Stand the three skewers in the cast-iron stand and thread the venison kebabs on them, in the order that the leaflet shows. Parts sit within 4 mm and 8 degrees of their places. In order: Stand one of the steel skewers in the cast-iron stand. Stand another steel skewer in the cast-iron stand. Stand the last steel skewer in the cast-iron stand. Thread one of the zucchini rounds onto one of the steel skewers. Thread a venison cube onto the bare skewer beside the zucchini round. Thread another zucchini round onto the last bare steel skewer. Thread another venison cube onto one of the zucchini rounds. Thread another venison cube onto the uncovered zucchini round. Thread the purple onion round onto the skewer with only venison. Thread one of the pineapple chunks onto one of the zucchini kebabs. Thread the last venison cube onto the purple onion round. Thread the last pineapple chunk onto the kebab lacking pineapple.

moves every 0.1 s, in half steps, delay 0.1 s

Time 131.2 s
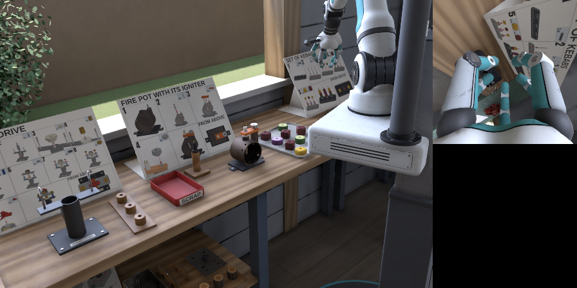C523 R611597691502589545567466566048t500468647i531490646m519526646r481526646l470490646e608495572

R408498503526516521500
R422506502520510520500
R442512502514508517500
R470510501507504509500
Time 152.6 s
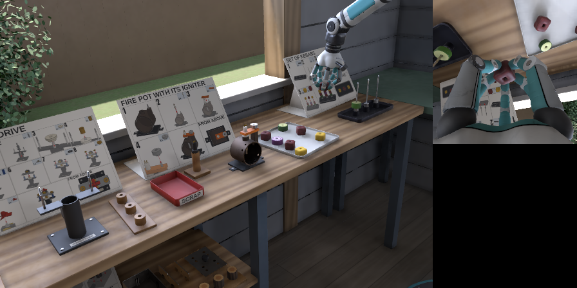C523 R609616666487597518421478557032t500476646i523492647m514520646r487519646l478492646e663510575

R590478551498512498500
R588480551498512498500
R588484551500512500500
R589484549500512500500i483504491m495489495
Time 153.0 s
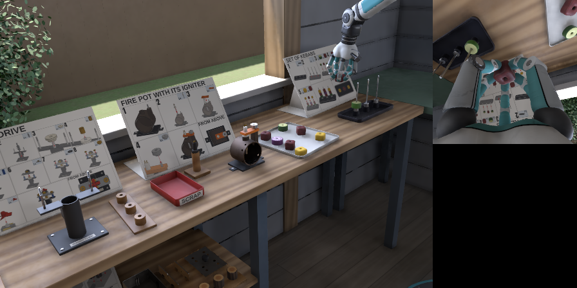C523 R628611678489598518426480565032t500476646i523492647m514520645r487519646l478492646e670510580

R589486549500512498500
R590488551502512498500
R590492551500512500500
R587496549500512500500
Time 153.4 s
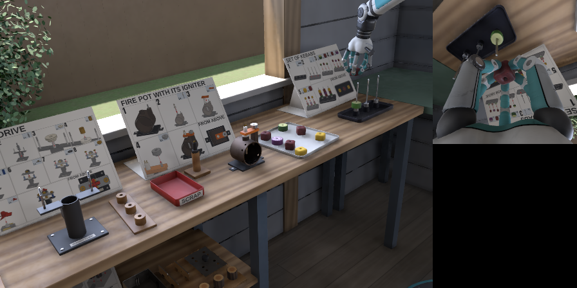C523 R648609690491598519433480571032t500476646i523492647m514519646r487519646l478492646e678513585

R575504543500510498500
R557506530500508498500
R530504515502506500500r506487494
R510498503502502500500
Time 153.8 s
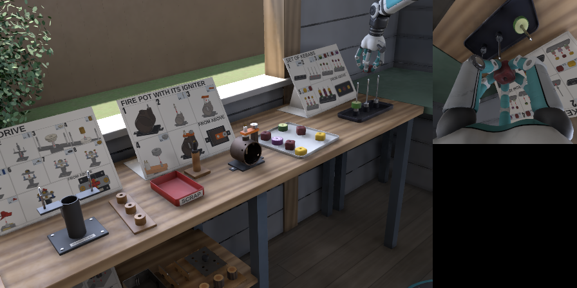C523 R665610700493598518438481576032t500476646i523492647m514519646r487519646l478492646e684520591

hold
hold
hold
hold
R497498494
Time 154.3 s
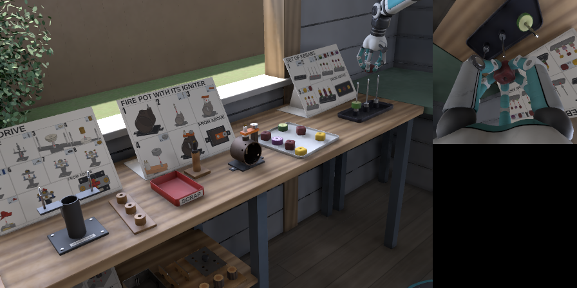C523 R666610700493598519439481577032t500476646i523492647m514519646r486519646l478492646e684520591

R497496494
hold
hold
hold
R500520496
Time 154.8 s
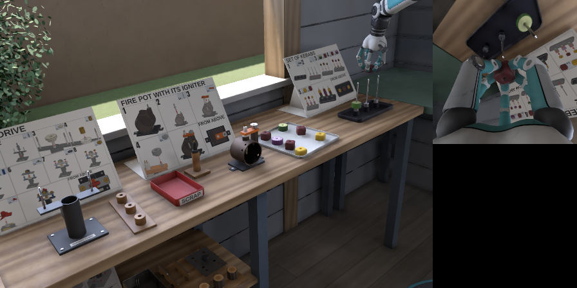C523 R666610700493598519439481577032t500476646i523492647m514519646r486519646l478492646e684520591

R499540494
R500536496i482503491m496490496r505488494
R500520496
R500512496
